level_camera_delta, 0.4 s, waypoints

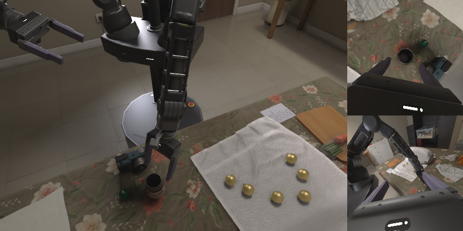R -324 313 574, 89 41 -19, -23 4 -97, 110. L -75 674 359, -21 94 -27, -80 0 60, 92. Camera 798, -2 74 68, 100 3 0

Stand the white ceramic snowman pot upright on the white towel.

L482592472500499500500
